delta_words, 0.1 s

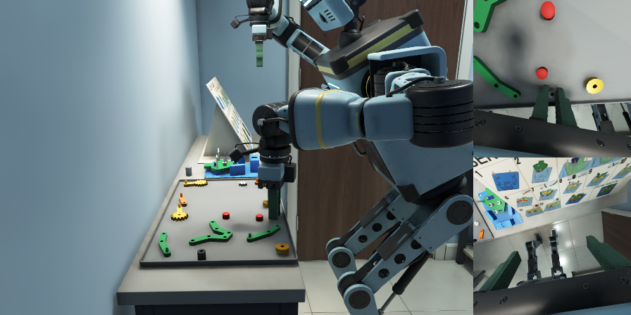R 78 36 1352, 0 100 0, 5 0 100, 110. L 75 344 778, 0 100 0, 30 0 96, 12. Base. Camera 1181, -1 27 96, 100 3 0

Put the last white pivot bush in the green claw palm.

R right 0 L up 18 away 2 cw 2 close 12 B500500500
